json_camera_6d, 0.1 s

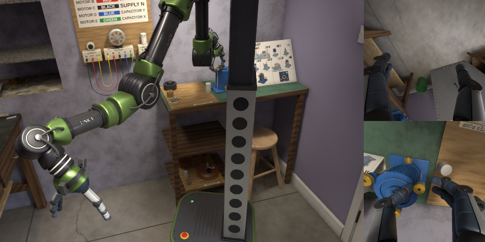R 226 -338 1907, 5 87 49, -87 28 -40, 35, tips 0 -30 147, 12 22 146, -12 22 147. L -276 250 804, 5 87 49, 98 5 -19, 126, tips 0 75 145, 12 -74 147, -12 -74 147. Base. Camera 806, -5 -87 -49
{"right": {"position": [0.226, -0.338, 1.907], "rotation": [0.487, 0.410, -0.771, -0.872, 0.280, -0.402], "gripper": 0.035, "thumb": [0.000, -0.030, 0.147], "index": [0.012, 0.022, 0.146], "middle": [-0.012, 0.022, 0.147]}, "left": {"position": [-0.276, 0.250, 0.804], "rotation": [0.186, -0.487, 0.853, 0.981, 0.048, -0.187], "gripper": 0.126, "thumb": [0.000, 0.075, 0.145], "index": [0.012, -0.074, 0.147], "middle": [-0.012, -0.074, 0.147]}, "base": [0.000, 0.000, 0.000]}

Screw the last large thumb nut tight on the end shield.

{"right": {"position": [0.241, -0.334, 1.899], "rotation": [0.485, 0.409, -0.773, -0.873, 0.276, -0.401], "gripper": 0.026, "thumb": [0.000, -0.021, 0.145], "index": [0.012, 0.022, 0.146], "middle": [-0.012, 0.023, 0.147]}, "left": {"position": [-0.276, 0.251, 0.804], "rotation": [0.186, -0.487, 0.853, 0.981, 0.049, -0.186], "gripper": 0.126, "thumb": [0.000, 0.075, 0.145], "index": [0.012, -0.074, 0.147], "middle": [-0.012, -0.074, 0.147]}, "base": [0.000, 0.000, 0.000]}
